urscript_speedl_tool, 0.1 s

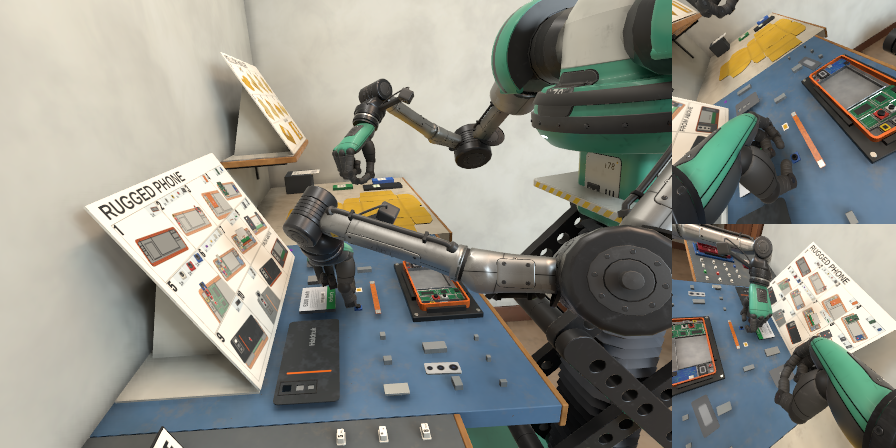R 44 182 778, 10 99 -12, -74 -1 -67, 0, tips 18 40 106, 19 51 108, 7 43 69, -10 41 60, -21 41 55. L 1 331 555, 15 99 -1, -2 0 -100, 8, tips 18 -30 107, 18 -63 108, 6 -43 74, -10 -40 66, -22 -39 60. Base. Camera 349, -3 32 95, 100 8 0

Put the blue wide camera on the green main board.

speedl(in_tool([0.000, 0.000, 0.000, 0.00, 0.00, 0.00]), a=5) # right
rq_move(255) # right
set_thumb([0.000, 0.000, 0.000]) # right
set_index([0.000, 0.000, 0.000]) # right
set_middle([0.000, 0.000, 0.000]) # right
set_ring([0.000, 0.000, 0.000]) # right
set_little([0.000, 0.000, 0.000]) # right
speedl(in_tool([0.021, 0.008, 0.047, 0.00, 0.00, 0.00]), a=5) # left
rq_move(234) # left
set_thumb([0.000, 0.000, 0.000]) # left
set_index([0.000, 0.000, 0.000]) # left
set_middle([0.000, 0.000, 0.000]) # left
set_ring([0.000, 0.000, 0.000]) # left
set_little([0.000, 0.000, 0.000]) # left
set_base([0.000, 0.000, 0.00])
